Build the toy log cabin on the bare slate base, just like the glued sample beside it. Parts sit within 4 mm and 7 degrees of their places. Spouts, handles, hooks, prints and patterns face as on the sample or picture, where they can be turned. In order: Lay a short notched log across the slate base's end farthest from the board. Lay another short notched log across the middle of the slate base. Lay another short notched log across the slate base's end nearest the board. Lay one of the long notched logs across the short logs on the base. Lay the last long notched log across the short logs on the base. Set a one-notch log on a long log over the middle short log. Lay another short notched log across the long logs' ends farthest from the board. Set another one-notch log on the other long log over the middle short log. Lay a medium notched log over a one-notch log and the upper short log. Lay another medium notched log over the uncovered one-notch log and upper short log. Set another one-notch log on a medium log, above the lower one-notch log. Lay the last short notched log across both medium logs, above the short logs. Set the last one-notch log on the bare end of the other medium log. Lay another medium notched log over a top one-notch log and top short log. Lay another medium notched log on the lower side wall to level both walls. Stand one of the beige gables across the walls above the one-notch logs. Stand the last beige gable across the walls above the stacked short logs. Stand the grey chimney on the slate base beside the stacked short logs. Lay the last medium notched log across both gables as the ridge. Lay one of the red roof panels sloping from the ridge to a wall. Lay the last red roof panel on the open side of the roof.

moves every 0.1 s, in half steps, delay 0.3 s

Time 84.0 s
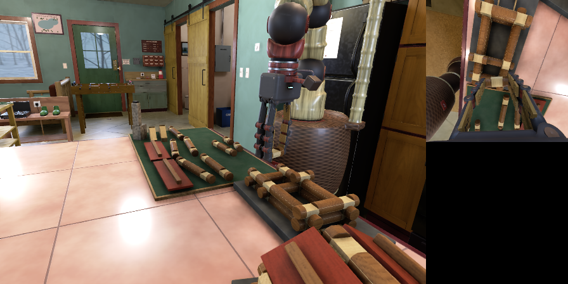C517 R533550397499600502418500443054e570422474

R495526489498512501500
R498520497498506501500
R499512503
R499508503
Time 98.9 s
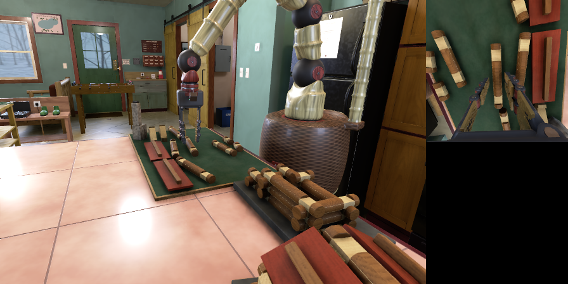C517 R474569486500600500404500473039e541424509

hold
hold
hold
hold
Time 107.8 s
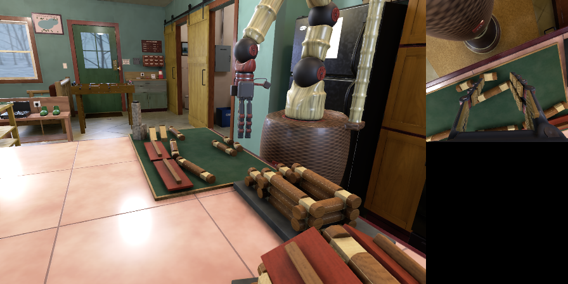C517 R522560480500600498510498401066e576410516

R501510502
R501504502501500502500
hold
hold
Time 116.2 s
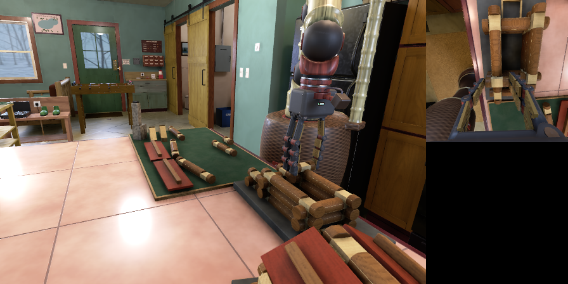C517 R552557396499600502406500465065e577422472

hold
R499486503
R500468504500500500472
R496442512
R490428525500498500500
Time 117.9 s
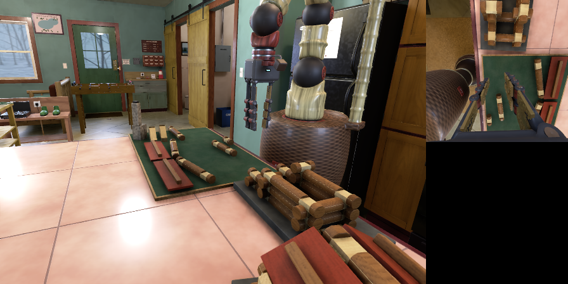C517 R528542440500600500410500457038e579409504

R450534597501494502500
R452542596501494502500
R455550590
R458558580503496501500
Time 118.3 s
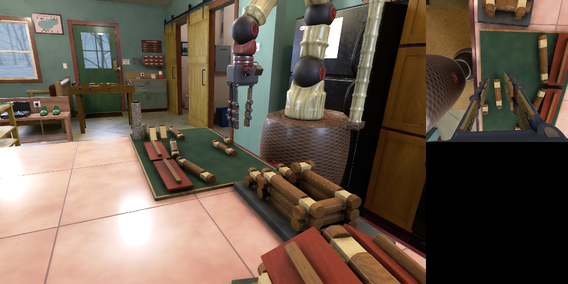C517 R517547461500600499412499453038e577409511

R469562560
R479560539501498502500
R494546520
R500528507
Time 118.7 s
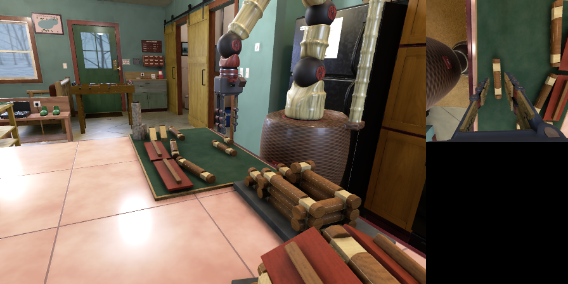C517 R508557478500600499413500451038e570411513

R501514502
R501508502
hold
hold
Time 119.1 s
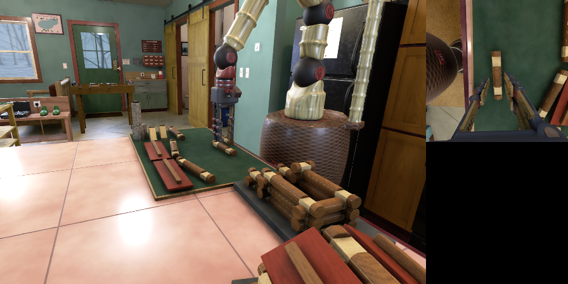C517 R506565482500600499413500450038e563414511

hold
hold
hold
R502502499
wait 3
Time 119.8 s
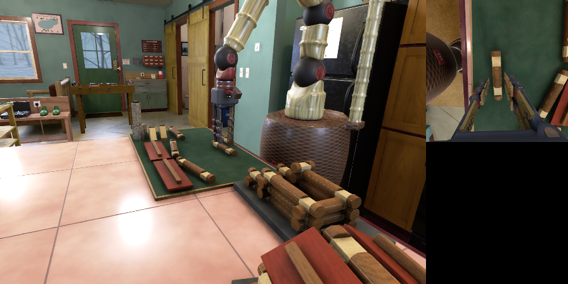C517 R506566482500600500413499450038e562415511

R503512501
R503524501
R503536501
R501538502500500500462
R501530502
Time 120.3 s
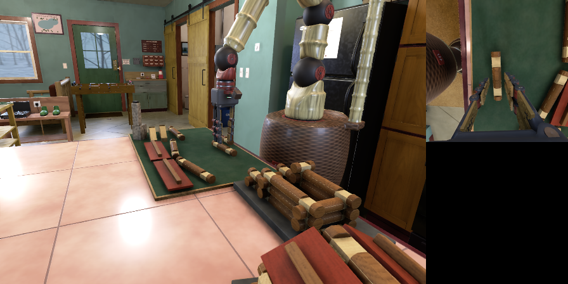C517 R506566481500600499413499450038e562415511

R501518502
hold
hold
hold
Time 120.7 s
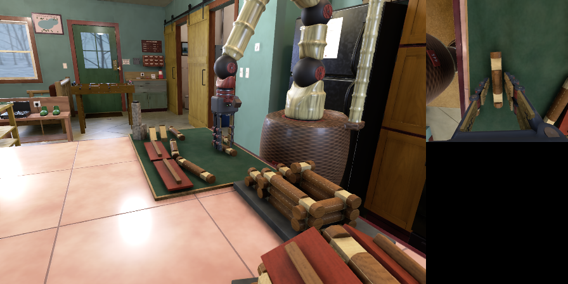C517 R506573481500600500413500450038e557419508

hold
R500502500
hold
hold
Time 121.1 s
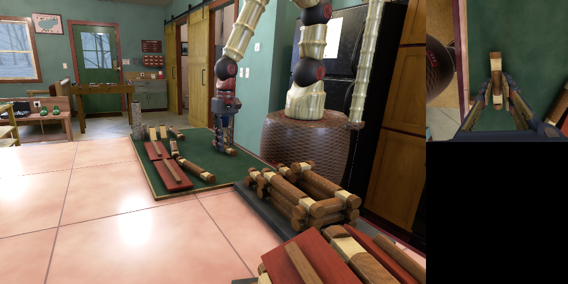C517 R506574481500600500413500450025e557419508

hold
R505498490500496500500
R512492474500490500500
R522482448500482500500
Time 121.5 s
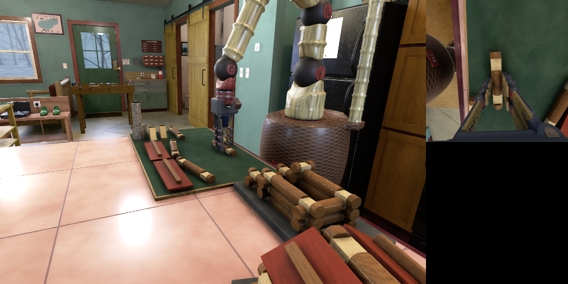C517 R506574481500600500413500450024e557419508

R530472427500476500500
R533466413498472501500
R537466408497468499500
R539466407499468498500
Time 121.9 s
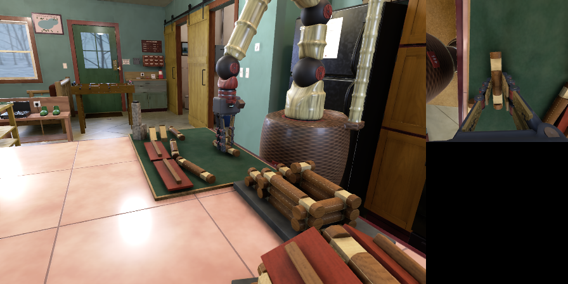C517 R508572475500600500417500444024e559418506

R538466406499468498500
R538468406499468498500
R535468405497466499500
R535468405497466499500
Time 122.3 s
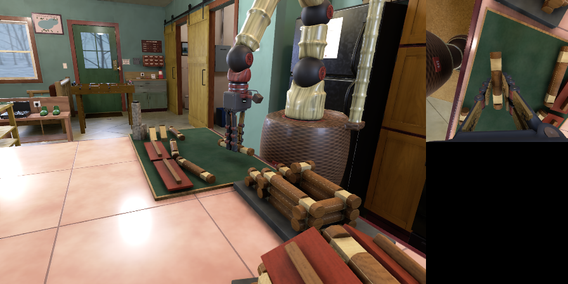C517 R516565456499600500431500427024e565416500

R536468407498468497500
R538470406499468498500
R538470406499466498500
R538472406497466499500
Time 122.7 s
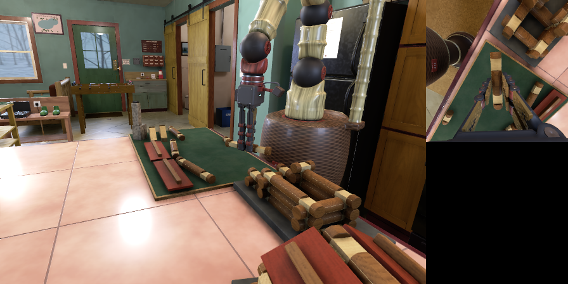C517 R524558436499600500451500413024e570416494

R535472405497466499500
R535474405497466499500
R537476404499468498500
R538480406499468498500
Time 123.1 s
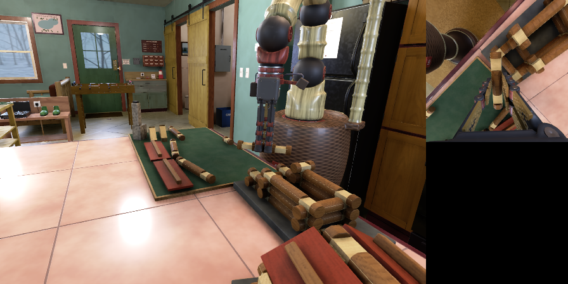C517 R532552415499600501473500404024e572417486

R540480405499466498500
R540484405497466499500
R537490404497466499500
R536500407497468499500
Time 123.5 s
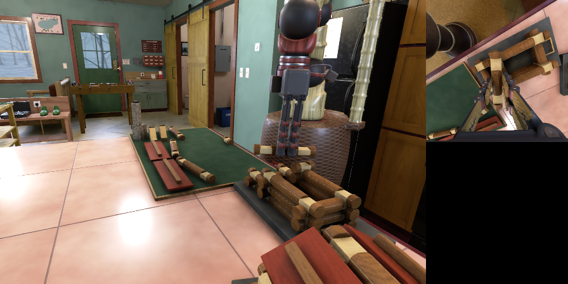C517 R540546394500600501498501400024e574420475

R535510412497470499500
R528526431497476499500
R519536455497482499500
R509532480
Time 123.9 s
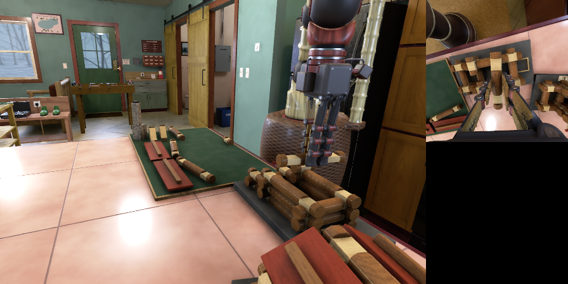C517 R549544373500600500522500403024e576427462

R502520496498498501500
R499512503
hold
R499502503
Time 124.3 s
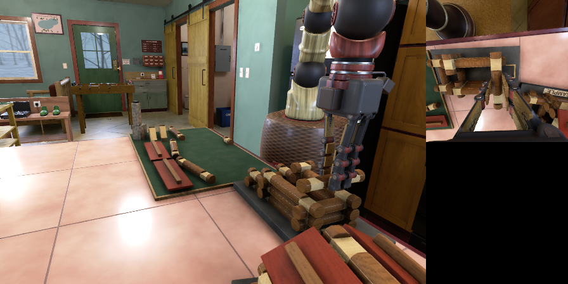C517 R553550362500600500535500406024e576434453

hold
hold
R500500504
hold
R500500507
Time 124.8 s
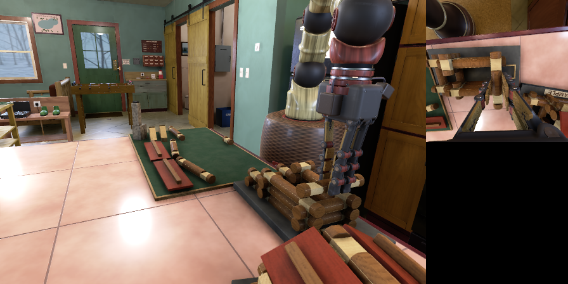C517 R553552362500600500535500406024e576435453

hold
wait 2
R500506504
R500512504
R500518504
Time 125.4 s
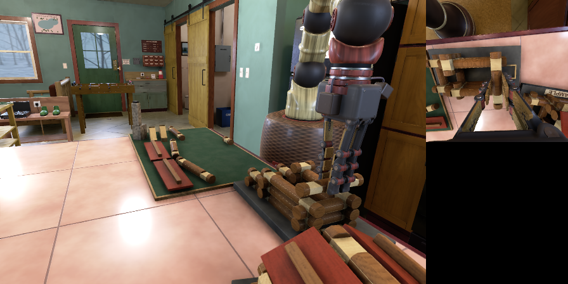C517 R553552362500600499535500406024e576435453

R499520503
R499518503
R499514503
hold
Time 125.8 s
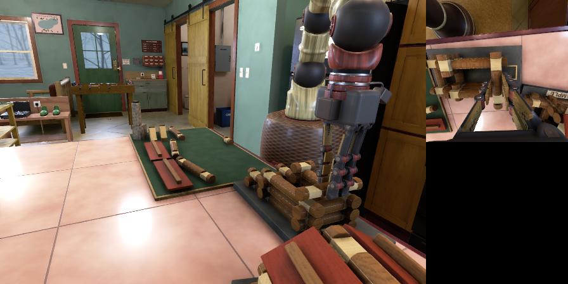C517 R553554362500600500535500406024e576435452

R502502503
R502500503
hold
R499500503499500498512
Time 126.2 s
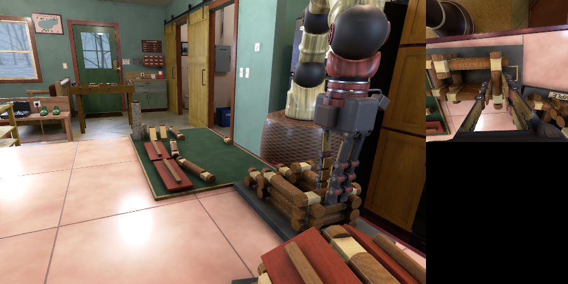C517 R553557362500600500535500406024e576437452

hold
R499500503500500500500
R500500504
hold
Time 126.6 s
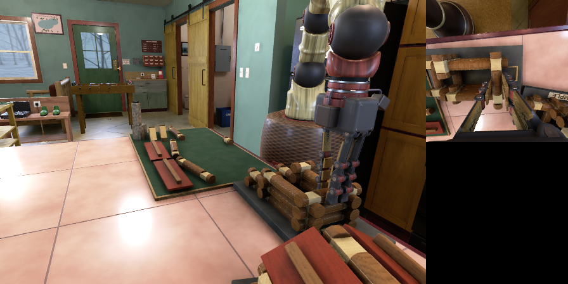C517 R553557362500600499535499406024e576437452

hold
hold
hold
R500486504
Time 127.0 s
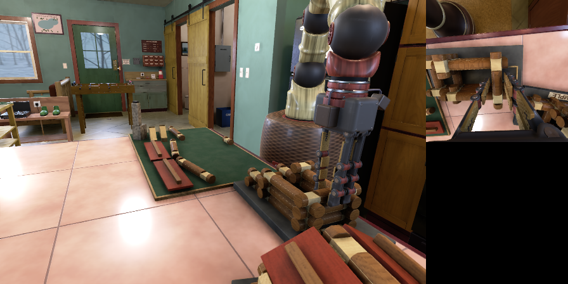C517 R553557362500600500535500406036e576437452

R500470507500500500533
R496452524
R489446550
R479458577500498500500
R473476597
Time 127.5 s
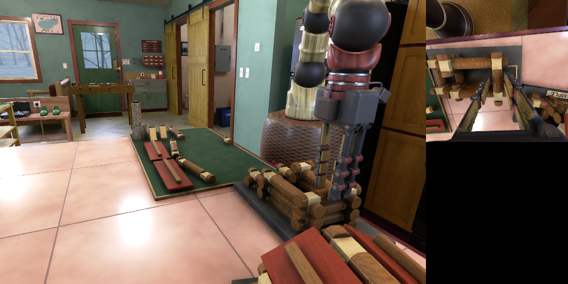C517 R553553363500600500535500406036e576435453

R471490605500498500500
R470496606
R471500608
R471502608503498501500
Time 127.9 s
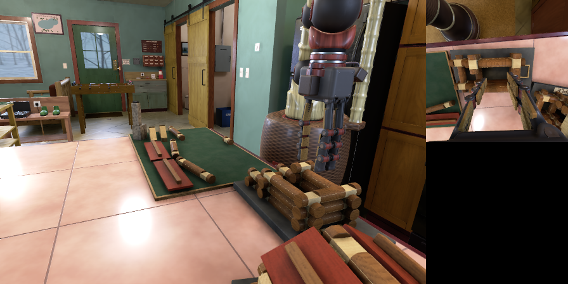C517 R548545379500600499536499407056e576425465

R470504606
R470506606502498499500
R470506606
R471508608501498502500
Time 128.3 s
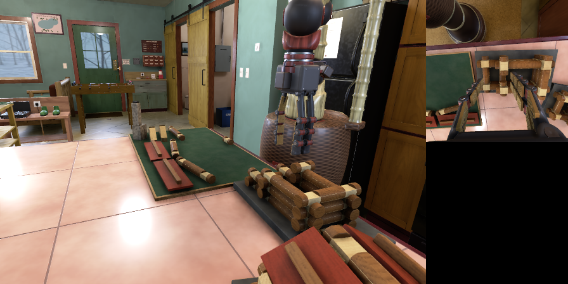C517 R542545402500600499538499407069e576417480

R471510605501498502500
R471510605503498501500
R470512606503498501500
R470514606
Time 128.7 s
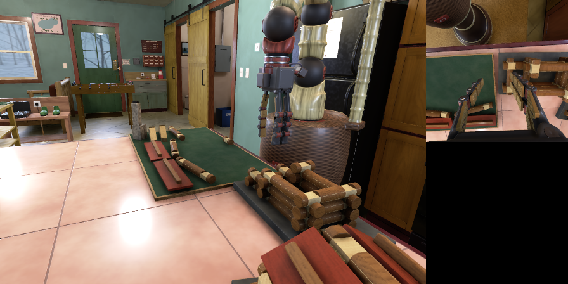C517 R535546424500600498539498408069e576413494

R470514606501498502500
R471514605
R470514606503498501500
R470516606503498501500
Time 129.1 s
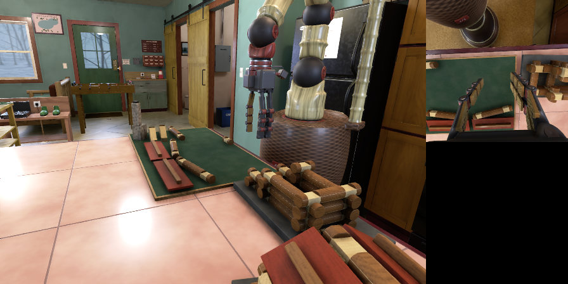C517 R529549446500600498540498408069e578410505

R469520604
R469520604503498501500
R470522606
R470524603501498502500
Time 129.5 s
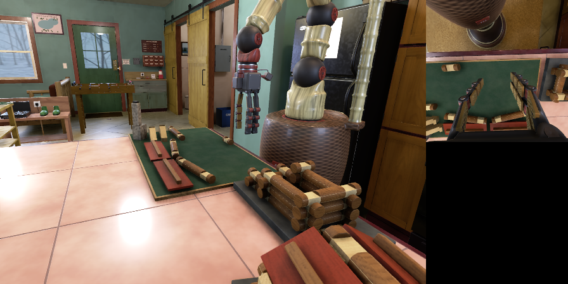C517 R522552468500600498541498409069e579409514

R471528601501498502500
R472532595
R479536579
R483536560504498502500
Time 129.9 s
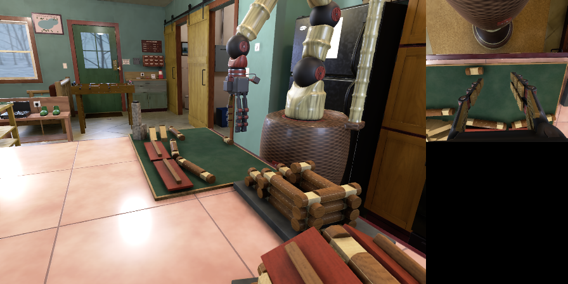C517 R516556490500600498542498409069e578409519

R491530534
R497522514
R499512503
R500506500
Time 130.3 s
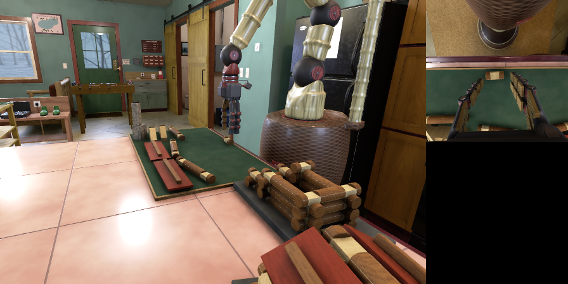C517 R511563505500600498543499410069e572411521

R501504502500500500500
hold
hold
hold
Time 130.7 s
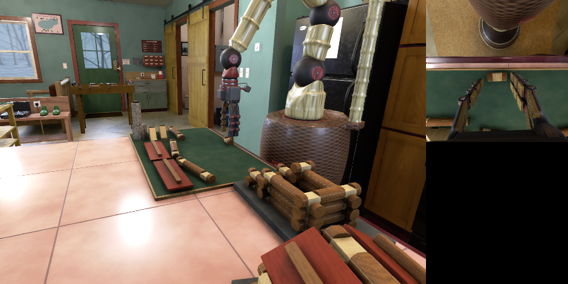C517 R511566505499600499543500410069e569412521

hold
R502502499
R502502496
hold
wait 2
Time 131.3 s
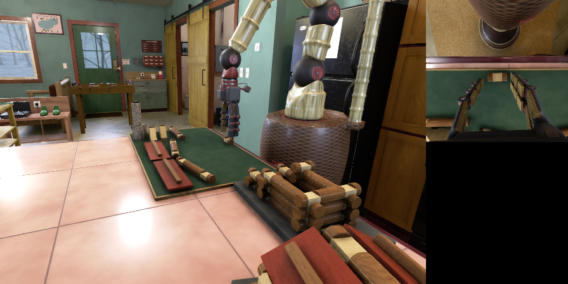C517 R511566505500600499543499410069e569413521

R503512501
R503524501
R503536501
R501538502500500500460
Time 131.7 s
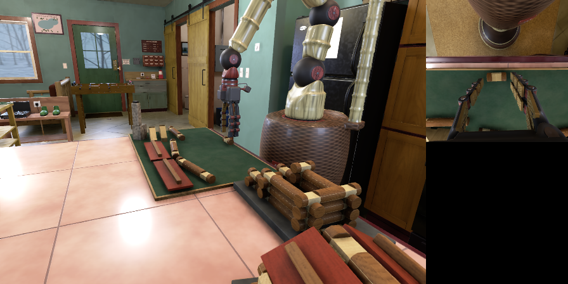C517 R511566505499600499543499410069e569413521

R501530502500500500460
R503518501500500500460
R503508501
hold
